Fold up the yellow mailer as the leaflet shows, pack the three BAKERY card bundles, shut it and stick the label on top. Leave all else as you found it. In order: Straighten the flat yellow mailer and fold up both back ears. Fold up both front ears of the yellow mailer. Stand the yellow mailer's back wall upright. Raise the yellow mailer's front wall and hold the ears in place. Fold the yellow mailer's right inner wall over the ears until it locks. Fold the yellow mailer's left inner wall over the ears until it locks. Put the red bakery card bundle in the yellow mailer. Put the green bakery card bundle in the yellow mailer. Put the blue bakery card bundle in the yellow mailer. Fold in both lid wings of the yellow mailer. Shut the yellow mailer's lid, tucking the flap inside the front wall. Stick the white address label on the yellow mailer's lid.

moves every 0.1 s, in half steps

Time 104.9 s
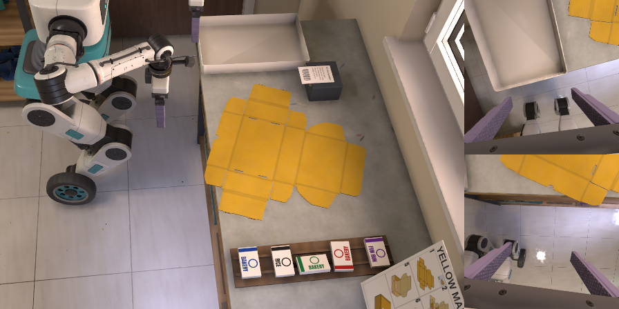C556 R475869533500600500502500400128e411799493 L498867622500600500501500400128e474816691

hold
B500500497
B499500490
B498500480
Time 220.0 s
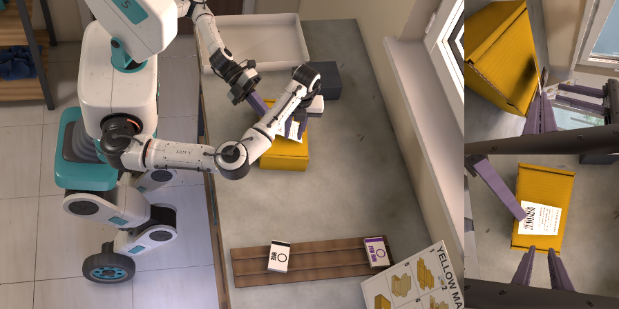C556 R576868510503600500600497498028e527822458 L563874526564527428537407499000e494865646

R510534570 L487536501e476546495
R507546562 L491532499e480538493
R504554546 L496524500500500500514e484528494
R502554525 L498514501
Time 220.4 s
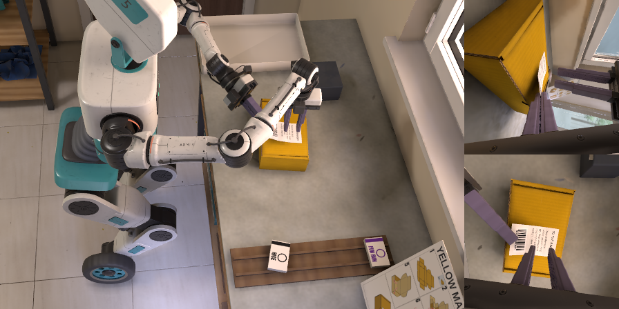C556 R577877524502600499600498498028e529826469 L561882527564527428537407499000e489873645

R501550513
R500538504
R500526500
R502502499 L496500500
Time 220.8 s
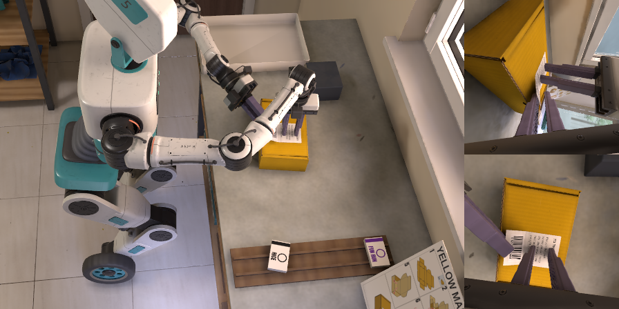C556 R577886527503600500600497498028e529830469 L561882527564526428537407499014e489874644

R497488499 L492496501e494506501
R482480499 L481490517e477510512
R467478499 L471484538e457508527
R461490501 L473480564e442490547
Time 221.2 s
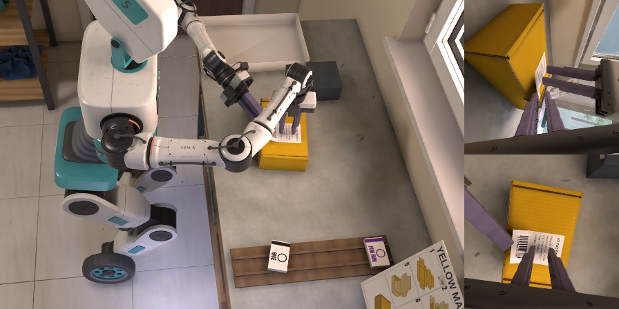C556 R574883526503600500600497498028e529829466 L557880531564527428538407499014e484875647

R462506503 L483474583500500500536e436456564
R474524500 L492472599e432420576
R487530501 L494472604e427396574
R496508500 L495474596e431398558
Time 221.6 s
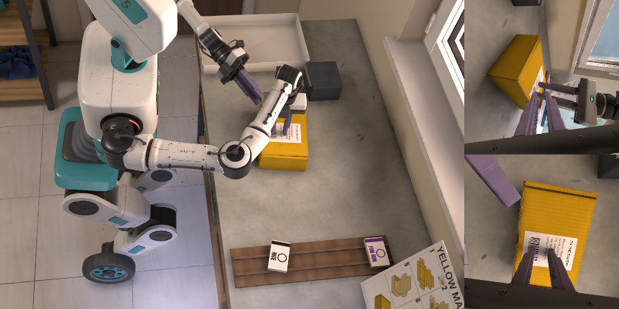C556 R568886527503600500600497498028e529831462 L554874552564527428538407499026e469859663

R498482501 L497476584e438410539
R500460496500500500532 L498482572
R496436484e497466493 L498484557
R492422471e492458482 L500486541
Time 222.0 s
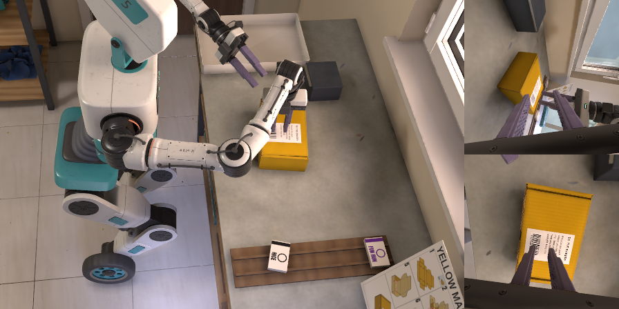C556 R567878525503600500600497498029e528827462 L553870568564527428537407499050e456843669

R487420453e485446465 L501492523
R484422442e475434452
R483438444e474442454
R485462459e481468465
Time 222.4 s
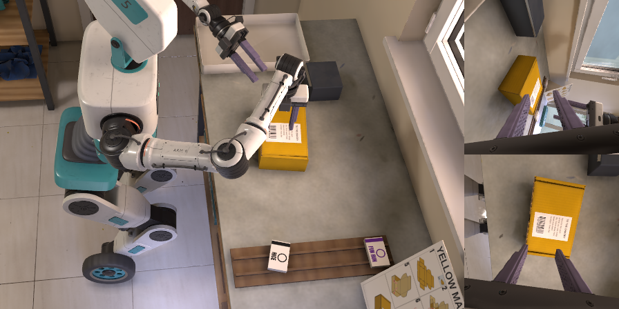C556 R564862514504600500600496498060e524814452 L553869571564527428537407499050e454841669

R491484478e490486481
Re498496496
hold
hold
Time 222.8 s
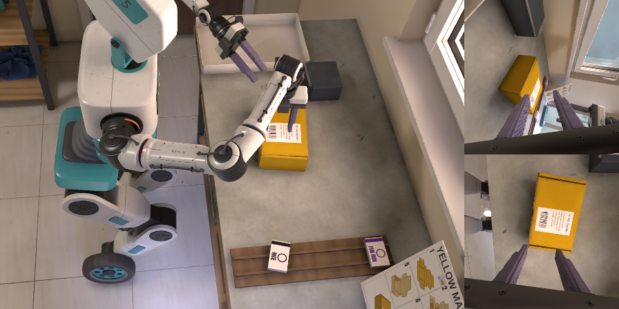C556 R563860511503600500600497498060e523813450 L553869571564527428538407499050e454841669

hold
hold
hold
hold
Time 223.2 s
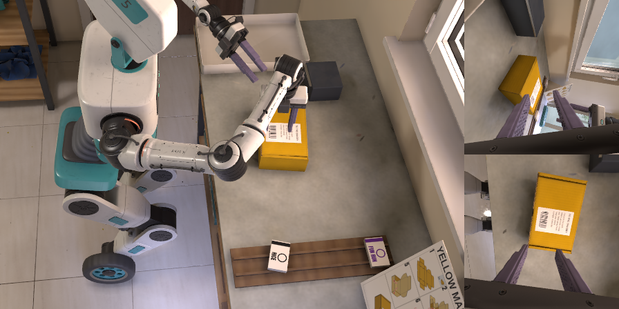C556 R563860511503600500600497498060e523813450 L553869571564527428538407499050e454841669

hold
hold
hold
hold
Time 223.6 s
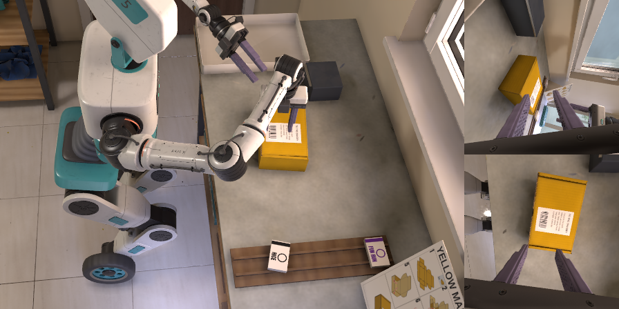C556 R563860511503600500600497498060e523813450 L553869571564527428538407499050e454841669

done
